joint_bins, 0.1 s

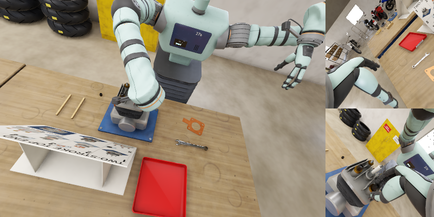R joints 116 34 -116 53 -97 152 -40, 516 -158 227, -9 -3 -100, -98 -16 10, 22, tips 13 22 104, 20 56 105, 5 57 105. L joints 137 112 -89 127 -111 101 -167, 391 330 397, 0 0 -100, -100 0 0, 81, tips 13 10 103, 18 -89 104, 3 -90 105. Torso joints 210. Base. Camera 868 -106 665, -60 8 -79, -14 97 20

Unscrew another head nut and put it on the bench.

114 145 159 143 144 97 201 68 128 128 128 128 128 128 128 128 128 128 128 128 128 128 128 128 255 128 128 128 128 128 128 128 128 128 128 128 128 128
